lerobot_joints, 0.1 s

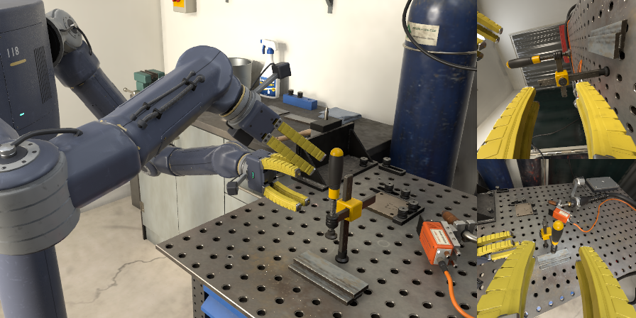R joints 81 45 -76 117 -152 77 28, 682 -143 284, 70 32 -64, 43 -90 3, 71. L joints 25 19 -35 101 -148 21 -106, 689 7 143, 75 -66 3, 8 4 -100, 66. Camera 653 -954 618, -10 91 -39, 99 11 0
{"right_j1.pos": 81.3, "right_j2.pos": 44.8, "right_j3.pos": -76.3, "right_j4.pos": 116.7, "right_j5.pos": -152.1, "right_j6.pos": 77.4, "right_j7.pos": 28.3, "right_grip.pos": 64, "left_j1.pos": 24.7, "left_j2.pos": 18.6, "left_j3.pos": -35.2, "left_j4.pos": 100.9, "left_j5.pos": -148.2, "left_j6.pos": 20.7, "left_j7.pos": -106.2, "left_grip.pos": 60}

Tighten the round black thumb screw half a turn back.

{"right_j1.pos": 81.5, "right_j2.pos": 44.9, "right_j3.pos": -76.3, "right_j4.pos": 116.9, "right_j5.pos": -151.6, "right_j6.pos": 77.7, "right_j7.pos": 28.1, "right_grip.pos": 64, "left_j1.pos": 24.8, "left_j2.pos": 18.7, "left_j3.pos": -35.3, "left_j4.pos": 100.8, "left_j5.pos": -148.0, "left_j6.pos": 20.5, "left_j7.pos": -106.2, "left_grip.pos": 59}
